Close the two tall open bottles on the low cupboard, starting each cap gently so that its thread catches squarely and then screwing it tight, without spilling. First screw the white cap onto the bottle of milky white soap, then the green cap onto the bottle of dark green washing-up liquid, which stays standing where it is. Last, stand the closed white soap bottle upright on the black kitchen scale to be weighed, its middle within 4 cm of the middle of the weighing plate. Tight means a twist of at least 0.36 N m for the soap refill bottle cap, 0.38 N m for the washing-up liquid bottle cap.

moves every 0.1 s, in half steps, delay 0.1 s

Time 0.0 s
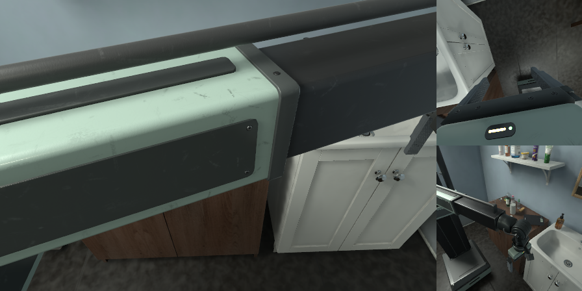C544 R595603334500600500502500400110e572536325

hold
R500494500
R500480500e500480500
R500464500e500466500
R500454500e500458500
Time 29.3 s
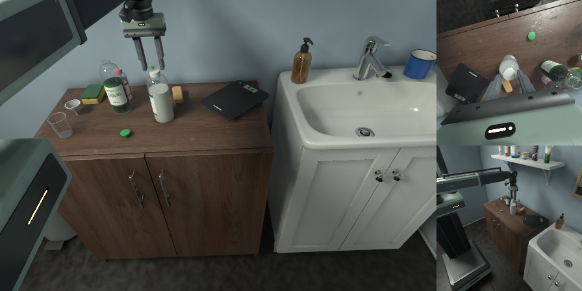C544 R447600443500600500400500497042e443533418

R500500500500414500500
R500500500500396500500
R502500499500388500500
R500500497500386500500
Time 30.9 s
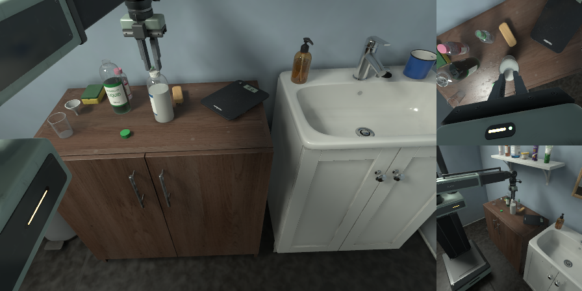C544 R447600442500600500600500490022e443533418

hold
hold
hold
R500502500
R500504500
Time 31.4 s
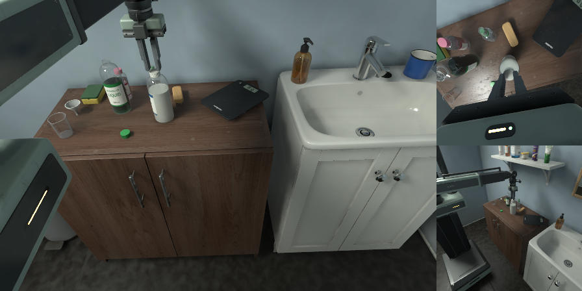C544 R447600442500600500600500494022e443533418

R500506500
R500508500
R500508500
R500506500
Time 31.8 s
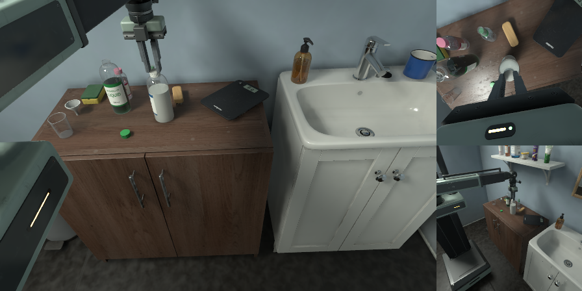C544 R447601442500600500600500494022e443534418

R500500500
hold
R500500500
hold
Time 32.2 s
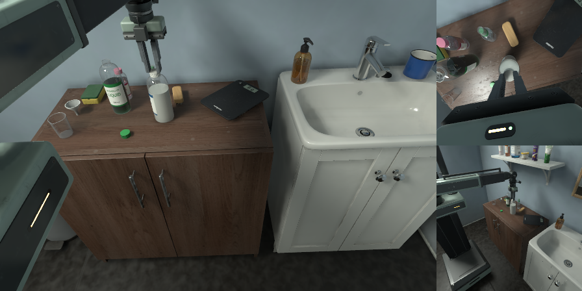C544 R447601442500600500600500494022e443534418

hold
hold
R500502500
R500504500
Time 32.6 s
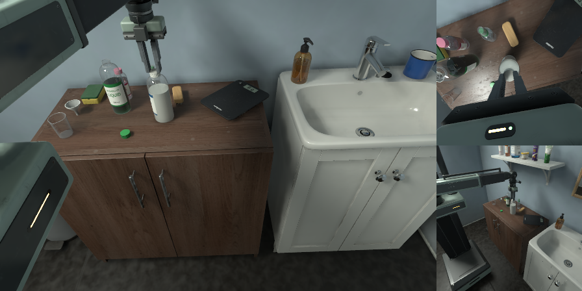C544 R447601442500600500600500494022e443534418

hold
hold
R500504500
hold
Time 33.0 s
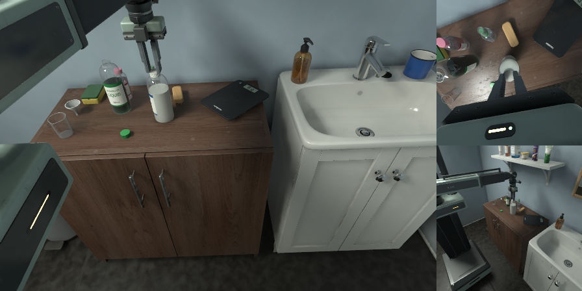C544 R447601442500600501600500494022e443535418

hold
R500504500498528501500
R500504500498558501500
R500504500498578501500
R500504500498588501500
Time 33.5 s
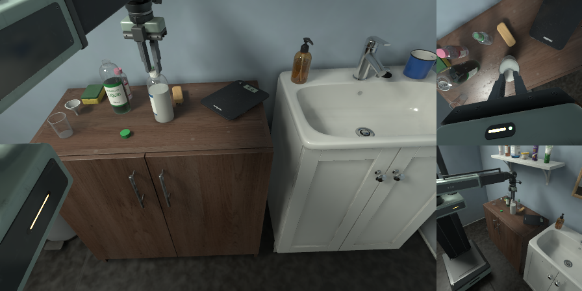C544 R446601442500600501596500473022e443535418

R502504499498594501500
R502504499498594501500
R502504499498594501500
R503504500498594501500
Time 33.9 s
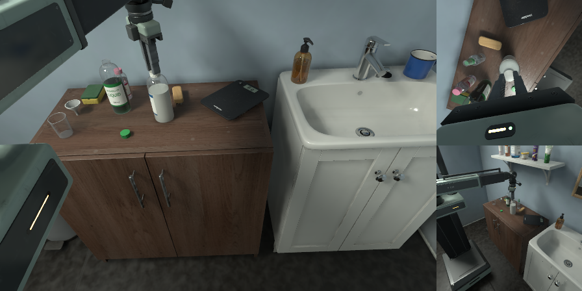C544 R446601442500600501558500418022e443535418

R503504500498594501500
R502504499498594501500
R502502499500584500500
R502502499498568501500
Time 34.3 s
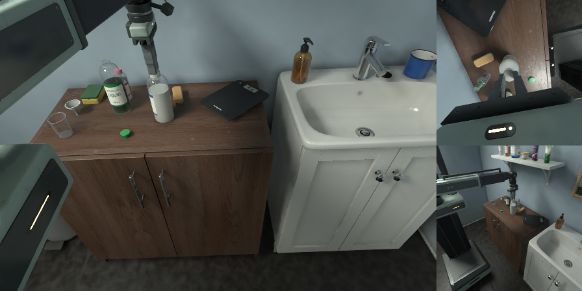C544 R446602442500600501491501400022e443535418

R500504500498540501500
hold
R498502504500504500500
hold
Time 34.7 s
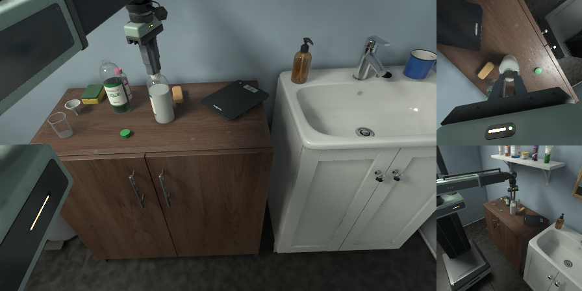C544 R447602442500600500460501408022e443535418

hold
hold
R498504504
hold
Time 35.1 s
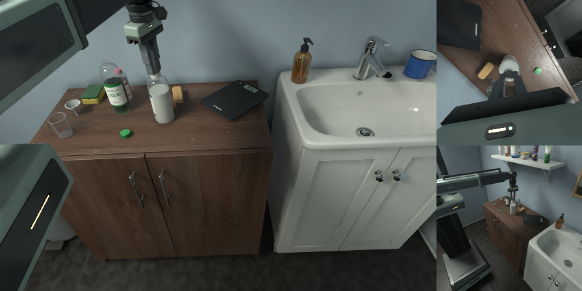C544 R447602442500600500460500408022e443535418

hold
hold
hold
R501504504500506500500
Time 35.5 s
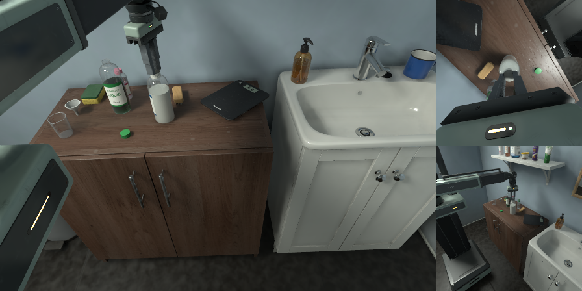C544 R447602442500600500460501408022e443535418

R501504504500526500500
R501504504500542500500
R501504504500532500500
hold
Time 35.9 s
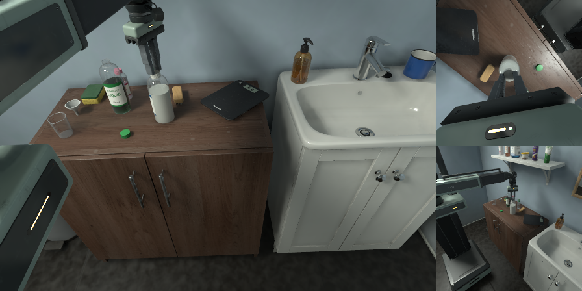C544 R447602442501600500446501416022e443535418

hold
hold
R501496504e502494499
R501488504e500484497
